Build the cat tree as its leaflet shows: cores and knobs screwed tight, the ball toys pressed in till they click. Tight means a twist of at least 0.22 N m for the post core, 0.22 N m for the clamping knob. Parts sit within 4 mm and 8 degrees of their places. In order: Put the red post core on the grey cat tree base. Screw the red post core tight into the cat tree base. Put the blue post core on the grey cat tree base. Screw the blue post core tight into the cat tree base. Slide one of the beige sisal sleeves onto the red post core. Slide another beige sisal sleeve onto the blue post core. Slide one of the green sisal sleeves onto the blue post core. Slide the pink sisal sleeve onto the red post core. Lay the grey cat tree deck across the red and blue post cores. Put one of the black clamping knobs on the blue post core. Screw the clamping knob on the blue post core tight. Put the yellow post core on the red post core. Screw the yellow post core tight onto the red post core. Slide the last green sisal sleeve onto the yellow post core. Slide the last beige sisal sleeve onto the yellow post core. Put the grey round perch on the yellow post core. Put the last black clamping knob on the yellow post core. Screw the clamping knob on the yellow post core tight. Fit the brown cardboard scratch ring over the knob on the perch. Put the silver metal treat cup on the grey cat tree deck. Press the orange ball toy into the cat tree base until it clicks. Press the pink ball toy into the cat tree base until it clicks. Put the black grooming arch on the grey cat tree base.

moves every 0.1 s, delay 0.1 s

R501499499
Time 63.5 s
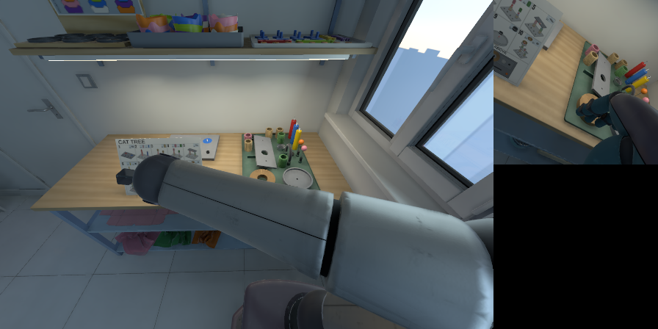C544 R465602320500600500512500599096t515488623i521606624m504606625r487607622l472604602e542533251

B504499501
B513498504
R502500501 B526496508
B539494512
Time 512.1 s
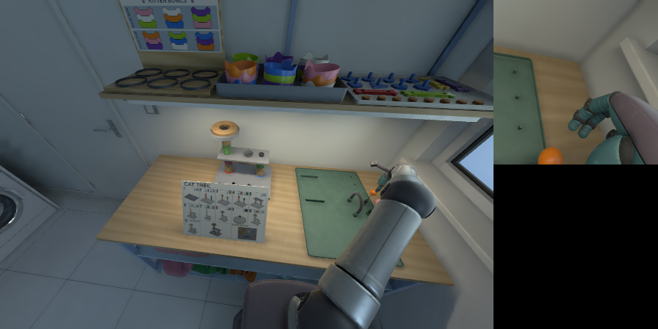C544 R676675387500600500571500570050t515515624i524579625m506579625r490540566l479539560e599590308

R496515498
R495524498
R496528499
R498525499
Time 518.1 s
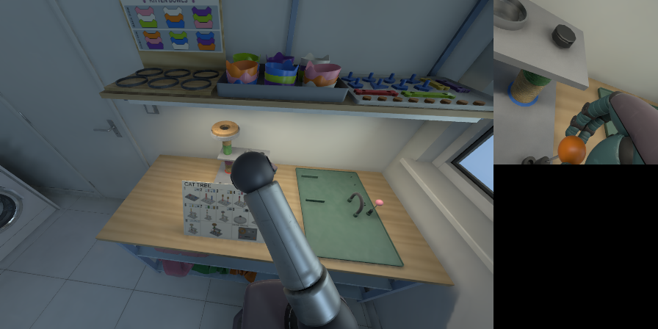C544 R527677408500600501553499585026t514527624i524568625m506568625r490543556l478542551e503571314

hold
hold
R502499499
R503499499
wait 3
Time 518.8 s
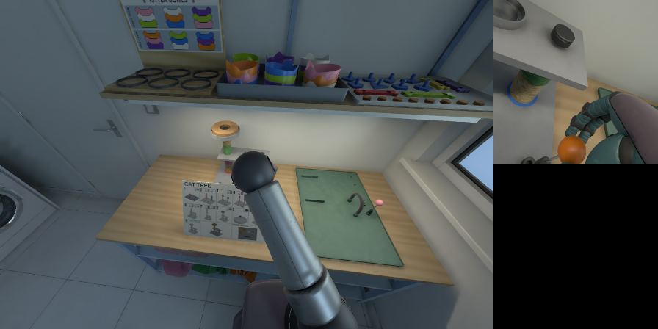C544 R527677408500600501553499585026t514527624i524568625m506568625r490543556l478542551e503571314

R496499500
R492500502501500500500
R492500502
hold
hold
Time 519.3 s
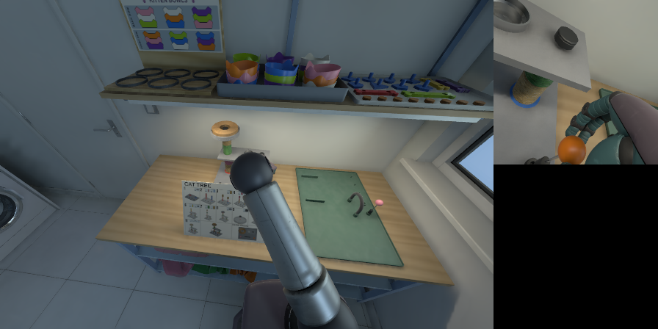C544 R525677409500600502553498585026t514527624i524568625m506568625r490543556l478542551e502572314

hold
hold
R501500500501500501500
hold
hold
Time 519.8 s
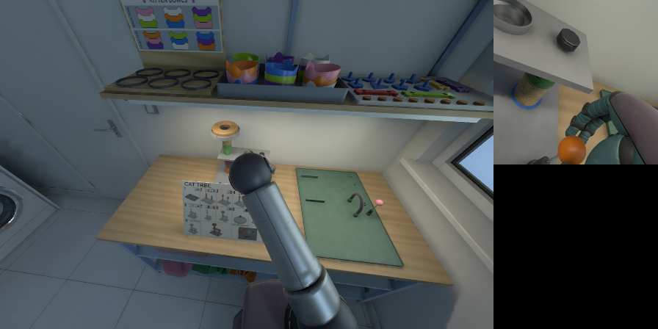C544 R525677409500600502553498585026t514527624i524568625m506568625r490543556l478542551e502572314

R501502499
R501505499
hold
hold
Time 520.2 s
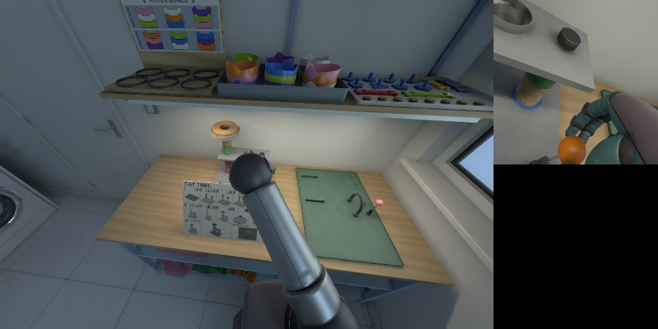C544 R525678410500600503553498585026t514527624i524568625m506568625r490543556l478542551e502573314

hold
R501498498
R501495498
R501494498
hold
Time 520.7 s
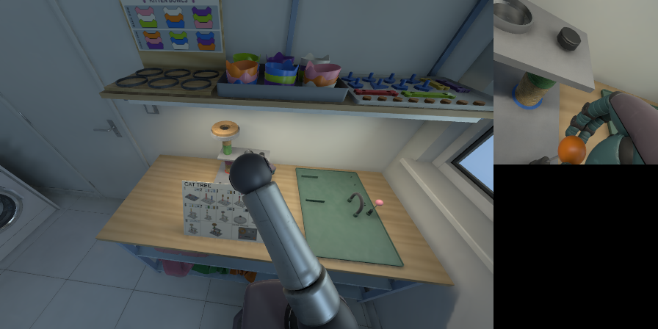C544 R525678409500600502553498585026t514527624i524568625m506568625r490543556l478542551e502572314

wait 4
R500499499
hold
R500500499
R501503499
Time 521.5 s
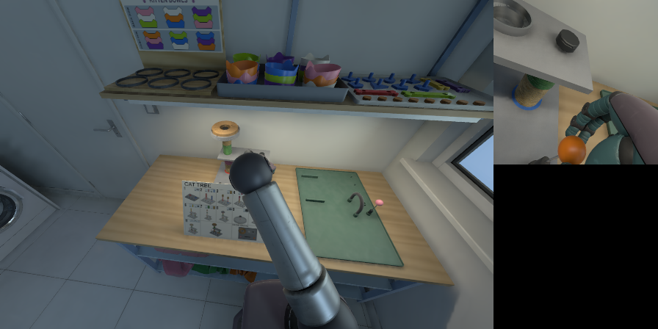C544 R525677409500600502553498585026t514527624i524568625m506568625r490543556l478542551e502572314

R501505499
R501505498
hold
hold
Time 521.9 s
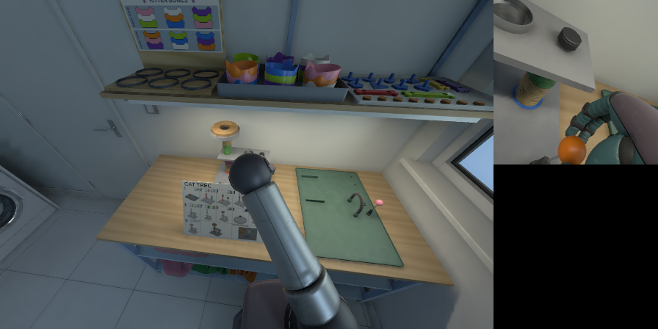C544 R525678410500600503553498585026t514527624i524568625m506568625r490543556l478542551e501573314

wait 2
R501497499
R501494499
hold
R501494499
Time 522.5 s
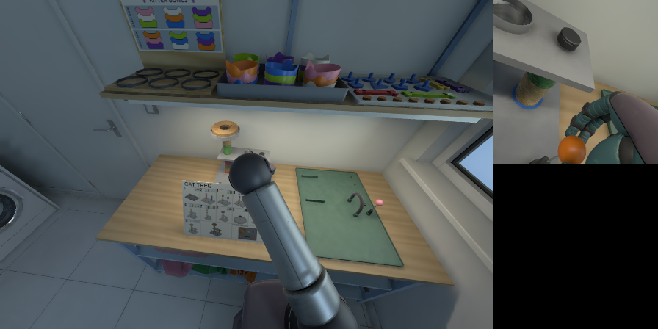C544 R525677409500600502553498585026t514527624i524568625m506568625r490543556l478542551e502572314

hold
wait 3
R501500499
hold
R502501499
